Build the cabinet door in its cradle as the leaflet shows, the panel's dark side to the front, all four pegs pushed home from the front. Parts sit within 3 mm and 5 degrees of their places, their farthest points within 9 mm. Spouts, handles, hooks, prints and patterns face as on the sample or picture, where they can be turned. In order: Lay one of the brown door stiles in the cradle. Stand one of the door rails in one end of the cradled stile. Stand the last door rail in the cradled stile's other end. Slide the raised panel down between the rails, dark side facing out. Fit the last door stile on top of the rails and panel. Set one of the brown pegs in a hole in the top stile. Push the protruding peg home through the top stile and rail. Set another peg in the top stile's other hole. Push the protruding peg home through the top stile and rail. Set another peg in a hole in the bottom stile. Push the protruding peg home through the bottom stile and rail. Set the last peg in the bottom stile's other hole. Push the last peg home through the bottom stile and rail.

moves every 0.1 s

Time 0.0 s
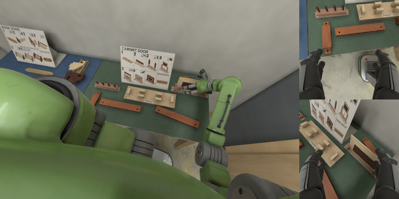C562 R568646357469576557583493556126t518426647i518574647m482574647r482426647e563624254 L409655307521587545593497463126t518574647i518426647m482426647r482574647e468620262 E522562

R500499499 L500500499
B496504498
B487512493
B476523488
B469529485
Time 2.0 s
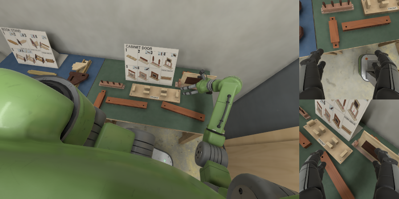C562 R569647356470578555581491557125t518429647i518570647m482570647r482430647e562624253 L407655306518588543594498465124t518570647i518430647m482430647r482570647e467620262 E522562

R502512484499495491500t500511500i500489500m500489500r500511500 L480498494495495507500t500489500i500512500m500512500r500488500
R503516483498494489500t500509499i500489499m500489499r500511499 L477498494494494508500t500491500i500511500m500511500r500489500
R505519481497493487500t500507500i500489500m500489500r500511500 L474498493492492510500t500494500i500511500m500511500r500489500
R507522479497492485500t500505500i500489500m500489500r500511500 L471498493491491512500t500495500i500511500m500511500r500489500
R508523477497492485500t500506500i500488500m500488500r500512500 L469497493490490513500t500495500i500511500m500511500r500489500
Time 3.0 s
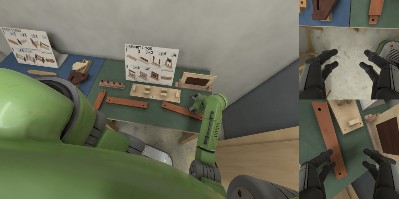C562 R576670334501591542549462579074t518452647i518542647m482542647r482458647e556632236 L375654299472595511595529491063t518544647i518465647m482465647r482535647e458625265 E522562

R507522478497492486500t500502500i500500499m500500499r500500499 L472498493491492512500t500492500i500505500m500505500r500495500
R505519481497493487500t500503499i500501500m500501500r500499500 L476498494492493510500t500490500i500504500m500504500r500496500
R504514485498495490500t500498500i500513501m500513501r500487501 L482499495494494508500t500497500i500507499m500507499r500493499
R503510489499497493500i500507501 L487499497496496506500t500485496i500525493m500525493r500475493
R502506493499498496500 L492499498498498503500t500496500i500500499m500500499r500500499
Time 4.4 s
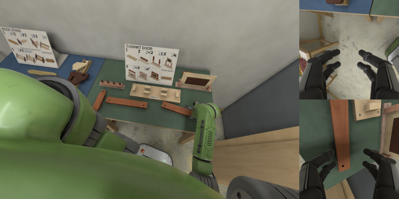C562 R579679325515591539532458585071t518456647i518544647m482544646r482456646e553634227 L363653296457590495590543497045t518531646i518470646m482470646r482530646e454627267 E522562

L500499498
R500500499
hold
hold
R501503500496500501500m500499501r500501501
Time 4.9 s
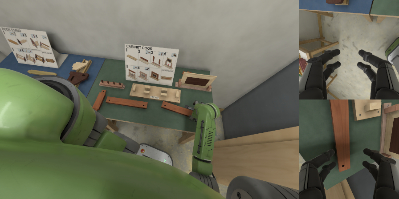C562 R579679325514591539532459585071t518456647i518544647m482544646r482456646e553634226 L363653295457590495590543497045t518531646i518470646m482470646r482530646e454627267 E522562

R501507502492500503500t500508500i500488499m500488500r500512500
R501510503489500504500t500502500i500498500m500497500r500503500 L501500500
R502512503487500505500t500506499i500492499m500492499r500508499 L501500500
R502513504486500506500t500499500i500502500m500502500r500498500
R501514504485500506500m500502500r500498500
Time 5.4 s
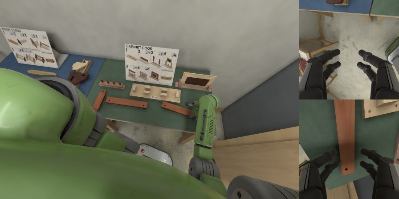C562 R580686326506598518534481592060t518461646i518538646m482537646r482463646e556633239 L363653295457590495590543497045t518531646i518470646m482470646r482530646e454627267 E522562

R501515503486499505500
R501515502489500504500
R501516501492500503500
R501515501494500502500
R501513500497500502500
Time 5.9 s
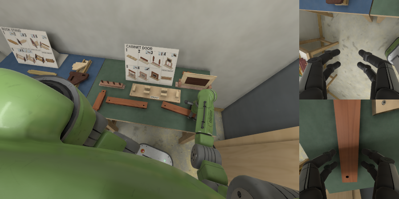C562 R580694327500600500535500594063t518460647i518539646m482539646r482461646e559630252 L363653295457590495590543497045t518531646i518470646m482470646r482530646e454627267 E522562

R500511499
R500509499
R500505499
hold
hold
R500500499
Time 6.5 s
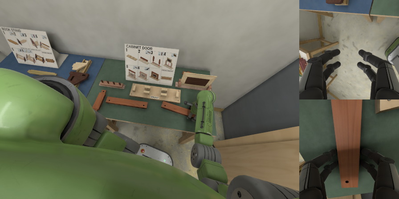C562 R580698327500600500535500594063t518460647i518539646m482539646r482461646e560631253 L363653295457590495590543497045t518531646i518470646m482470646r482530646e454627267 E522562

hold
Rt500503500i500497500m500497500r500503500
Rt500505500i500495500m500495500r500505500
Rt500505500
Rt500505500i500495500m500495500r500505500
Rt500505500i500495500m500495500r500505500
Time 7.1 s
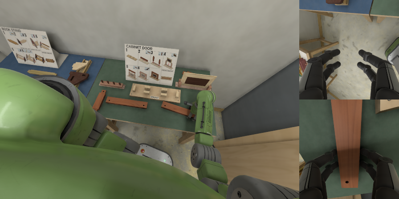C562 R580698327500600500535500594054t518465647i518535647m482535646r482465646e560631253 L363653295457590495590543497045t518531646i518470646m482470646r482530646e454627267 E522562

Rt500505500i500495500m500495500r500505500
Rt500505500i500495500m500495500r500505500
Rt500501500i500498500m500499500r500501500
Rt500509497i500487497m500487497r500512497
Rt500517495i500476493m500476493r500523493
Rt500522493i500469489m500469489r500530490
hold
Rm500470490
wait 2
R501493499 L500502501497501502500
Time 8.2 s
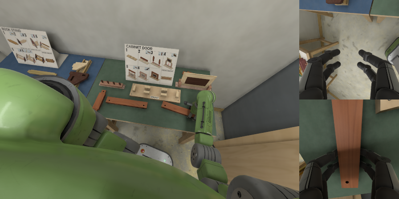C562 R580698327500600500535500594044t518470646i518530646m482530646r482470646e560631253 L363653295457590495590543497045t518531646i518470646m482470646r482530646e454627267 E522562

R502487499 L500504505494502505500
R506482500499500501500e500498501 L500505508491503506500e505500500
R512480501497500502500 L499505510489504507500
R522478503495500502500 L500507511487505507500
R530477505493501503500 L500508513485507507500
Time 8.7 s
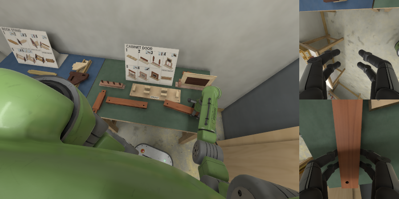C562 R585689328498600496535504594044t518470646i518530646m482530646r482470646e562628257 L363656300447583483585550483045t518531646i518470646m482470646r482530646e455628268 E522562

R539479505490502504500 L501508514483508506500
R545480506489503503500 L501507514483508504500
R545483504490504502500 L502506513484509502500
R541485503492504501500 L503506512484510501500
R532489501494504501500 L503505511484510500500
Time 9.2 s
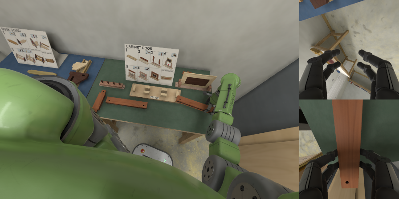C562 R606680330493597478539523589044t518470646i518530646m482530646r482470646e576615274 L363660307438572468577546455045t518531646i518470646m482470646r482530646e453629271 E522562

R522491500497503500500 L503504512484510500500
R513495499499502500500 L504505512484511499500
R507497499 L505505512485511498500
L506504511485511497500
L507503511485511497500
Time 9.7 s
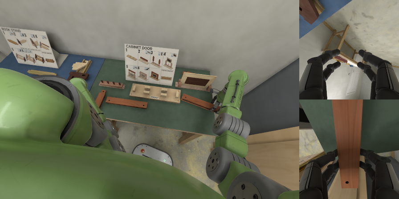C562 R613678331492597475542526587044t518470646i518530646m482530646r482470646e581611279 L365662314433563461566526429045t518531646i518470646m482470646r482530646e452628275 E522562

R500499499500500500500 L507503511485512497500
L508503511485512497500
L509503511485512498500
L509503511486512498500
L510503510486513497500
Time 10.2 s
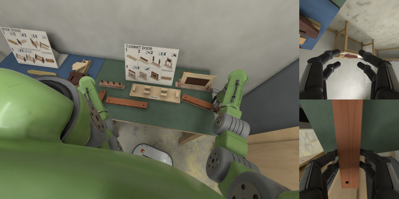C562 R613678331492597475542526587044t518470646i518530646m482530646r482470646e581610279 L369664320427555460549501413045t518531646i518470646m482470646r482530646e453628278 E522562

L511502510486513497500
L511502510485512498500
L511501509485512498500
L513502509486513498500
Re501500501 L513502509486513498500e505496498
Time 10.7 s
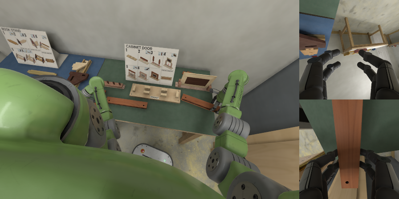C562 R613678331492597475542526587044t518470646i518530646m482530646r482470646e581610279 L375665326420547464527474407045t518531646i518470646m482470646r482530646e455628277 E522562

L514502509486513499500
L514501509486513499500
L515502508486513500500
L515501509486513500500
L516501508486513500500
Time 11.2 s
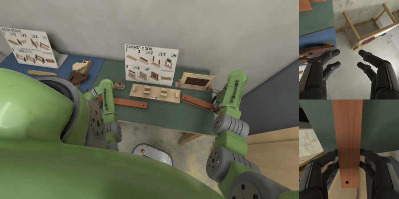C562 R613679331492597475542526587044t518470646i518530646m482530646r482470646e581611279 L383666332413540472504450414045t518531646i518470646m482470646r482530646e457628275 E522562

L516501508486512501500
L516501507486512502500
L517502507485513502500
L518502507485513502500
L519501507486513502500
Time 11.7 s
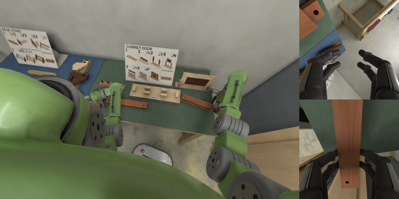C562 R613679331492597475542526587044t518470646i518530646m482530646r482470646e581611279 L392667337406531484488428432045t518531646i518470646m482470646r482530646e459628272 E522562

L519501506486512503500
L519502505486512504500
L519502505486512504500
L520501505486512504500
L521501506486512505500
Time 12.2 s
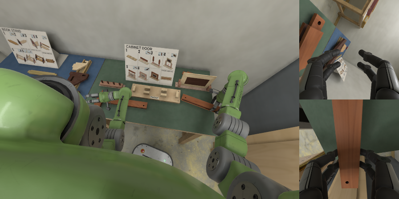C562 R613679331492597475542526587044t518470646i518530646m482530646r482470646e581611279 L401668341403524497480413454045t518531646i518470646m482470646r482530646e461628269 E522562

L521501505486513506500
L521501504486512506500
L522501504487512506500
L522501504487512507500
L522502504487512508500
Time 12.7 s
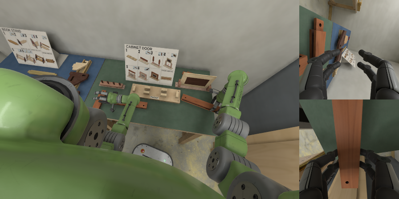C562 R613679331492597475542526587044t518470646i518530646m482530646r482470646e581611279 L413668344402514515483403482045t518531646i518470646m482470646r482530646e461628265 E522562

L523502504487511508500
Re501500501 L524501503487511509500e500497499
L524501503488512509500
L524501503488511510500
L524501502488511510500
